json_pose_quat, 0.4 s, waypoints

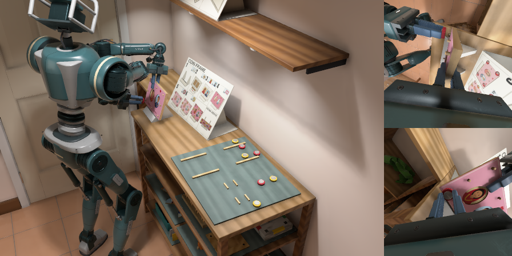R 434 32 861, 84 -44 -31, 15 -37 92, 21. L 481 -45 950, -37 -4 -93, 84 -44 -31, 12. Base. Camera -857 -1281 1879, 67 49 -55, 59 -81 -1
{"right": {"position": [0.434, 0.032, 0.861], "rotation": [0.459, 0.742, 0.325, 0.364], "gripper": 0.021}, "left": {"position": [0.481, -0.045, 0.950], "rotation": [0.082, -0.832, -0.521, 0.171], "gripper": 0.012}, "base": [0.000, 0.000, 0.000]}

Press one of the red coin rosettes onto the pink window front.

{"right": {"position": [0.448, 0.024, 0.856], "rotation": [0.458, 0.742, 0.326, 0.364], "gripper": 0.000}, "left": {"position": [0.481, -0.045, 0.942], "rotation": [0.080, -0.832, -0.521, 0.170], "gripper": 0.000}}
